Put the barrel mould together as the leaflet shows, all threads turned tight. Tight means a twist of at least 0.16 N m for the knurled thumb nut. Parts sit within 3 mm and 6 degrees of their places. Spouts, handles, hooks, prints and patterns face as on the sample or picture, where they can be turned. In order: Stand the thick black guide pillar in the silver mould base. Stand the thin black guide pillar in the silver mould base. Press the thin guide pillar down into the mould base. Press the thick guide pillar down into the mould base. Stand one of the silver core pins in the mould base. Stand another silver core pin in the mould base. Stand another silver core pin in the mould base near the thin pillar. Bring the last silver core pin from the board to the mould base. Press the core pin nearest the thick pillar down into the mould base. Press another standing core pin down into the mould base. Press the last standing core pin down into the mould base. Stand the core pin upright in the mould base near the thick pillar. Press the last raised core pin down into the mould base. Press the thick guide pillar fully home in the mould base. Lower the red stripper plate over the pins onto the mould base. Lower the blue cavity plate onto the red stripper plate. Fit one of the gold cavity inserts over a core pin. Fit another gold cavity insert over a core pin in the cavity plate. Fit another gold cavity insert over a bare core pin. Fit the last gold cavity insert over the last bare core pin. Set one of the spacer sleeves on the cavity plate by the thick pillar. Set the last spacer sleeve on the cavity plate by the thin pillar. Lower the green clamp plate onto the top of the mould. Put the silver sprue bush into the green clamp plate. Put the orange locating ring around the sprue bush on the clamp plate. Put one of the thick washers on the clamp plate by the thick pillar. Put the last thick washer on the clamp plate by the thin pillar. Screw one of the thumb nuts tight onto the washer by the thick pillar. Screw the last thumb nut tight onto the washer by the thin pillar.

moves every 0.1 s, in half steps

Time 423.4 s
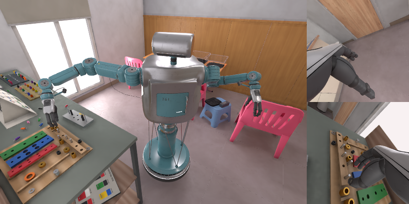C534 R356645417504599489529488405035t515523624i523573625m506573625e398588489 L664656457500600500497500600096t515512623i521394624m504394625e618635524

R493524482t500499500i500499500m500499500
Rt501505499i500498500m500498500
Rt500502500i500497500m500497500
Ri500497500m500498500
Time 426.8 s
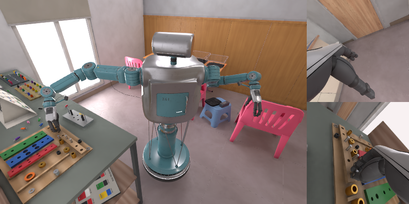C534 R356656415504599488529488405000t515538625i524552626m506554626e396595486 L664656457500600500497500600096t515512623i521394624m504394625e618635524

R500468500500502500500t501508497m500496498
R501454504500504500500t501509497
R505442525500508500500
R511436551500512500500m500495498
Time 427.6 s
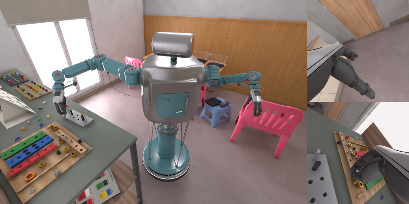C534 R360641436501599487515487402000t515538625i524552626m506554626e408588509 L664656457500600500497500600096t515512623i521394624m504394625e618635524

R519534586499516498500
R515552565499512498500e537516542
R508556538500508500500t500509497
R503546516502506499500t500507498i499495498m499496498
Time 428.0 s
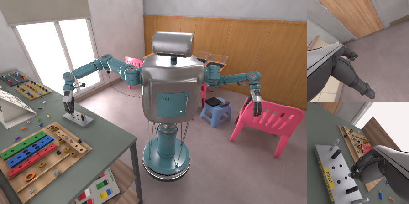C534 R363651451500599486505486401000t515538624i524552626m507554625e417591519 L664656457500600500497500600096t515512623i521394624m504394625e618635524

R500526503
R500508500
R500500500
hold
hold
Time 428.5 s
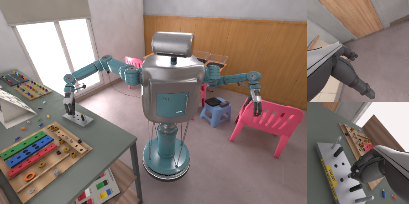C534 R363653451501599486504486401000t515537624i524552626m506554625e417592519 L664656457500600500497500600096t515512623i521394624m504394625e618635524

R497500497504500499500
R496500495507500496500
R496502495509500495500
R495504497509500495500
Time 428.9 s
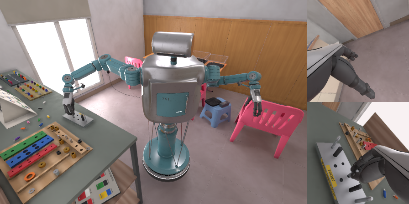C534 R363654451502599490504490401000t515537624i524552626m506554625e415591517 L664656457500600500497500600096t515512623i521394624m504394625e618635524

R497506497
R500508500
R501512502
R500514500
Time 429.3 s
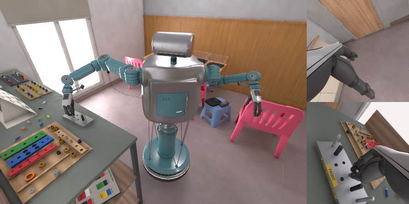C534 R363655451504600493503492400000t515538624i524551626m506554625e413591515 L664656457500600500497500600096t515512623i521394624m504394625e618635524

hold
Rt501509497
R500506500t501510497i498495498m500496498
Rt501511496i498494498m500495498
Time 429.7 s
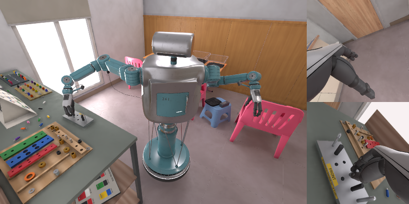C534 R363656451504600493503492400000t515538624i524551626m506553625e413591515 L664656457500600500497500600096t515512623i521394624m504394625e618635524

R500504500
R500498500
R500490500
R503486503t501508497i498495498m500496498
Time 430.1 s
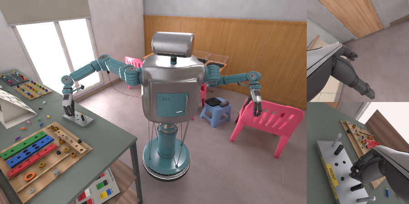C534 R363656451504600493504493400000t515538624i524552626m506554625e413591515 L664656457500600500497500600096t515512623i521394624m504394625e618635524

R504482505t501507498
Rt501509498
R501496502t501507498
Ri499496498
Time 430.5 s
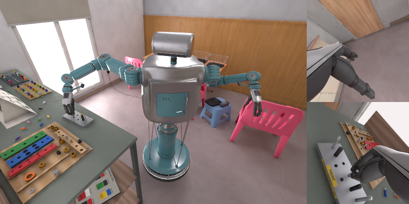C534 R363653451504600493503493400000t515537624i524552626m506554625e414590516 L664656457500600500497500600096t515512623i521394624m504394625e618635524

hold
hold
R499502498498500501500
R499502498495500504500
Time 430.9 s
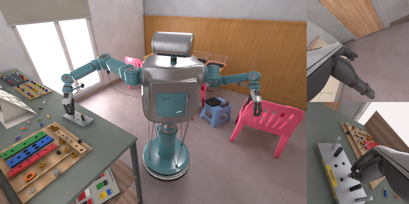C534 R363653451504600492503492400000t515538624i524552625m506554625e414590516 L664656457500600500497500600096t515512623i521394624m504394625e618635524

R500502497494500505500
R500502497494500505500
R499506498
R500510500
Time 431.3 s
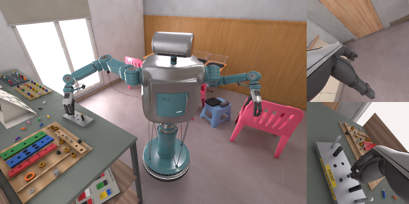C534 R363654451501599488504488401000t515538624i524552625m506554625e416592518 L664656457500600500497500600096t515512623i521394624m504394625e618635524

R500514500
R500514500
hold
Rt501509497i499495498
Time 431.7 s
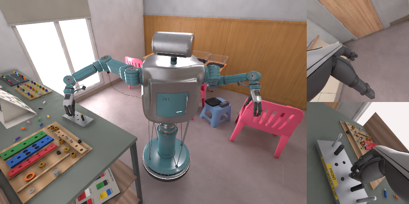C534 R363656451500599488504488401000t515538624i524552625m506553625e415593518 L664656457500600500497500600096t515512623i521394624m504394625e618635524

R500506500t501510497i499494498m500496498
Rt501511497m500495498
R500504500i498494498
R500498500
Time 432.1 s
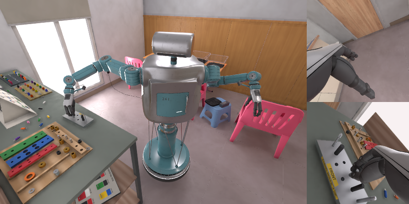C534 R363656451500599488504488401000t515538624i525551625m507553625e415593517 L664656457500600500497500600096t515512623i521394624m504394625e618635524

R500492500
R503486503t501508497i498495498m499496498
R504484505t501507497
R503488503t501509497
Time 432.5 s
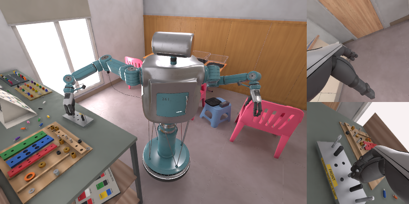C534 R363654451501599489504489401000t515538624i524552626m506554625e416592518 L664656457500600500497500600096t515512623i521394624m504394625e618635524

R501496502
Ri499494498
hold
R500500500t501510497m500495498
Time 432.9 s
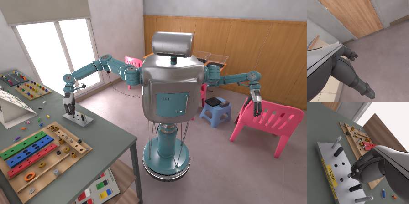C534 R363653451501599489504488401000t515538624i524552626m506553625e416592518 L664656457500600500497500600096t515512623i521394624m504394625e618635524

R499500498502500499500
R496502495505500496500
R496502495505500493500
R495502497505500493500t501507498i498496499m500497499
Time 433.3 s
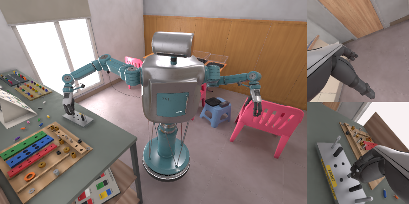C534 R363654451503600491503491400000t515538624i525551626m506553625e415591517 L664656457500600500497500600096t515512623i521394624m504394625e618635524

R499506498m500497498
R500510500
R500514500i498495498
R500514500
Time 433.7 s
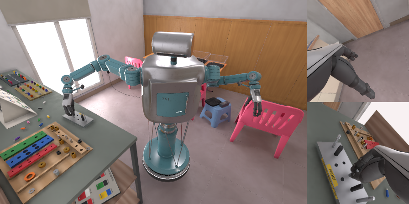C534 R363655451505600492503492400000t515538624i524552626m506554625e414591516 L664656457500600500497500600096t515512623i521394624m504394625e618635524

R500510500
Rt501509497i499495498m500496498
Rt501510496i499494497m500495498
hold
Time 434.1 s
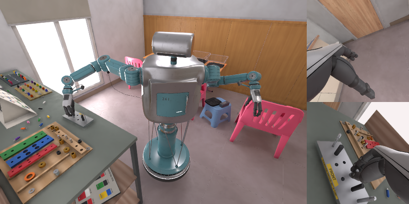C534 R363656451504600492503492400000t515538624i524551625m506553625e413592515 L664656457500600500497500600096t515512623i521394624m504394625e618635524

Ri498494498
R501496502
R501488502502498499500
R503484503t501508498i498495498m500496498e503482500
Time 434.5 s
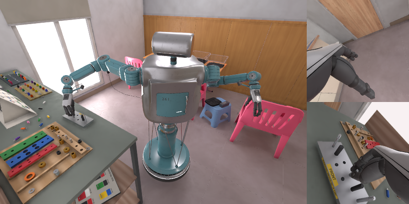C534 R363655451505600493504492400000t515538624i524552626m506554625e413591515 L664656457500600500497500600096t515512623i521394624m504394625e618635524

R504482505500500500500t501509497i498494497
R502488506t501510497m500495498
R500496503t500507498i499496498m500496498
hold
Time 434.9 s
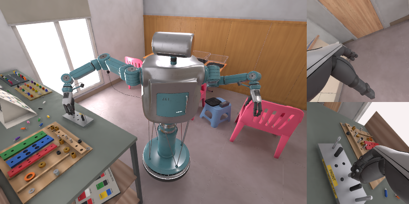C534 R363653451505600493504492400000t515538624i524552625m507554625e414589516 L664656457500600500497500600096t515512623i521394624m504394625e618635524

hold
R500502497497500503500
R499502496495500504500
R499504496494502505500
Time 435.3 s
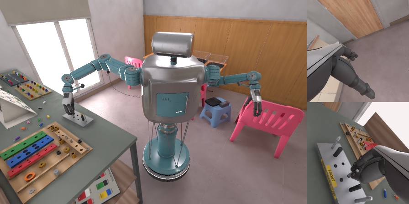C534 R363653451503599490504490401000t515538624i524552625m507554625e414590516 L664656457500600500497500600096t515512623i521394624m504394625e618635524

R500504497494502505500
R500506497495500504500
R499510498
R500514500
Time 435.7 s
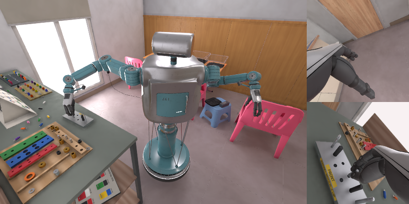C534 R363655450501599488504487401000t515538624i524552625m507554625e415592517 L664656457500600500497500600096t515512623i521394624m504394625e618635524

R500514500
R500510500
Rt501508498i498495499
Rt501510497m499496498
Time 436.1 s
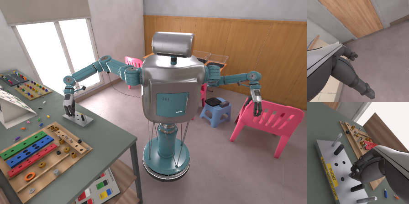C534 R363656450501599487504487401000t515538624i524552626m507554625e415593517 L664656457500600500497500600096t515512623i521394624m504394625e618635524

Rt501511497i498494498m499495498
Rt501508497i499495498m499496498
R500502500t500502499i500499499m500499499
R500500500t500499500i500501500m501501500
R500498500t500498500i500502500m501502500
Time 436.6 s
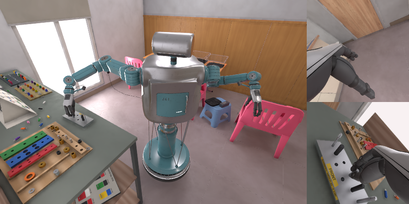C534 R363656450501599488504488401002t515537624i525553626m507555625e415593517 L664656457500600500497500600096t515512623i521394624m504394625e618635524

R500494500t500498500i500502500m501502500
R500476500t500497500i500503500m500502500
R502456493t500494500i500507500m500506500
R514450467t500491500i500513499m500510500
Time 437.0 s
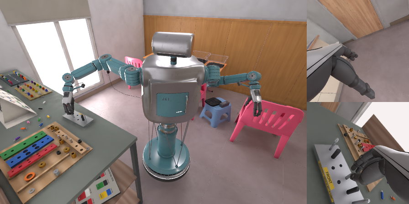C534 R363650449501599488504488401010t515533624i525557626m507559625e416591518 L664656457500600500497500600096t515512623i521394624m504394625e618635524

R526456434t500493500i499511499
R534472409t500497500i499507500m500505500
R538488398i499502500m499501500e473466465
R541496396
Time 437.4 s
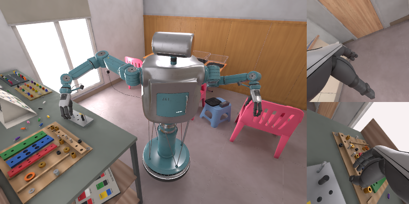C534 R371645430501599488504488401023t515528624i524566625m507566625e412584513 L664656457500600500497500600096t515512623i521394624m504394625e618635524

R541496396i500499500
R540496394
R540498394
R537502401
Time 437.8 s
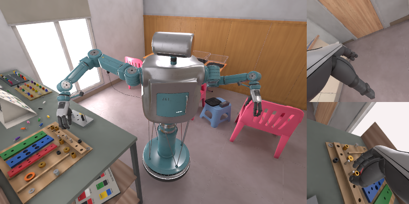C534 R378644410501599488504488401022t515528624i524566625m506566625e405578500 L664656457500600500497500600096t515512623i521394624m504394625e618635524

R534506412
R526512437
R516518460
R507512481
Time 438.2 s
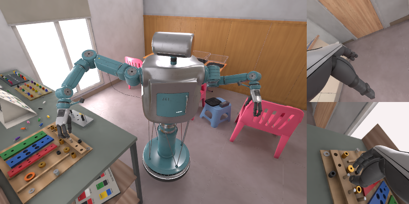C534 R384647395501599488504488401022t515528624i524566625m506566625e400576489 L664656457500600500497500600096t515512623i521394624m504394625e618635524

hold
hold
hold
hold
R498514501
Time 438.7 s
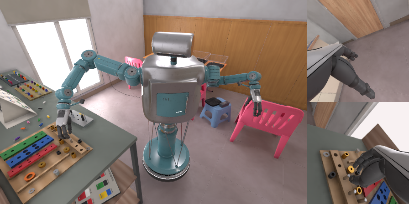C534 R384647395501599488504487401022t515528624i524566625m506566625e399576488 L664656457500600500497500600096t515512623i521394624m504394625e618635524

R498528501
R498536501
R498536501
R500530500
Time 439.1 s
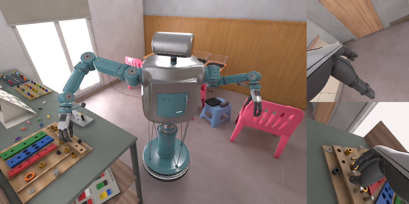C534 R384655395501599488504488401022t515528624i524566625m506566625e398579487 L664656457500600500497500600096t515512623i521394624m504394625e618635524

R500520500
R500510500
R501504502
hold
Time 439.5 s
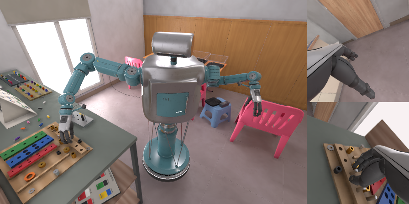C534 R384657395501599487504487401022t515528624i524566625m506566625e398580486 L664656457500600500497500600096t515512623i521394624m504394625e618635524

hold
Rt500502500i500498500m500498500
Rt500504500i500496500m500495500
Ri500496500
Rt500504500i500495500m500495500
Rt500503500i500495500m500495500
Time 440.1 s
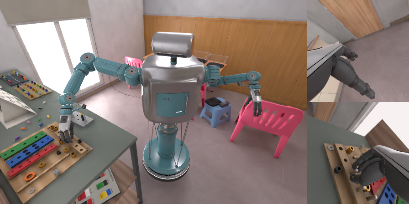C534 R384657396501599488504488401014t515532624i524561625m506561625e398580487 L664656457500600500497500600096t515512623i521394624m504394625e618635524

Rt500503500i500495500m500495500
Rt500503500i500495500m500495500
Rt500504500i500495500m500495500
Ri500495500m500495500
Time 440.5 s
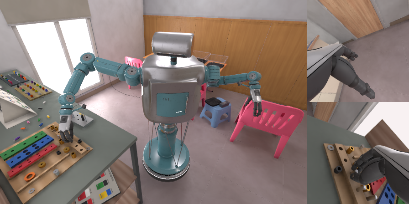C534 R384657396501599488504488401005t515535624i524556626m506555625e398580487 L664656457500600500497500600096t515512623i521394624m504394625e618635524

Rt500504500m500496500
Rt500503499i499498499m500499499
Rt501507497i499497498m500498498
hold
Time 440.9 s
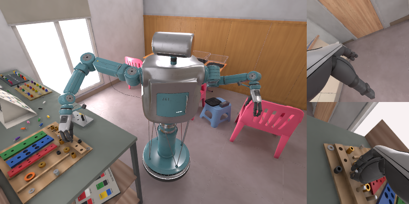C534 R384657396501599488504488401002t515536624i524554626m506553625e398580487 L664656457500600500497500600096t515512623i521394624m504394625e618635524

Rt501509497i499495498m500496498
hold
hold
R499494498i499494499
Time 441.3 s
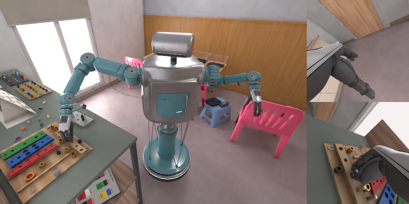C534 R384657396501599488504488401001t515538624i524554625m507552625e398580487 L664656457500600500497500600096t515512623i521394624m504394625e618635524

R500484500
R500466503e506480508
R498452507498498501500t501509498i498494498e510478515
R492440528498494501500
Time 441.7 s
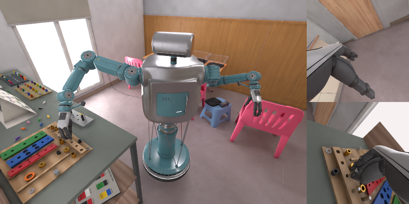C534 R384652396501599487504487401001t515537624i525553626m507552625e399577488 L664655457500600500497500600096t515512623i521394624m504394625e618635524

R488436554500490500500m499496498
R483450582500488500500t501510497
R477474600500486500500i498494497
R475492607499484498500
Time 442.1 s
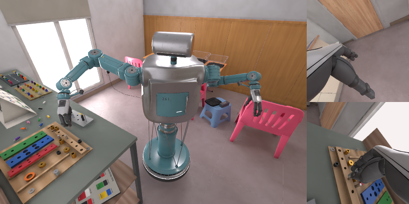C534 R380640412501599487513487402000t515538624i524554626m506552625e406579503 L664656457500600500497500600096t515512623i521394624m504394625e618635524

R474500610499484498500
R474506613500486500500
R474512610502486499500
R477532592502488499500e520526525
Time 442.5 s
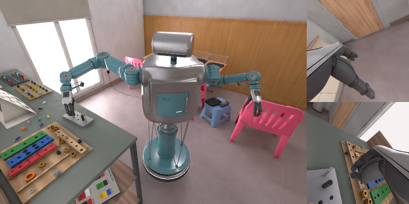C534 R375641435503599486523486404000t515538624i524554625m506552625e413586515 L664656457500600500497500600096t515512623i521394624m504394625e618635524

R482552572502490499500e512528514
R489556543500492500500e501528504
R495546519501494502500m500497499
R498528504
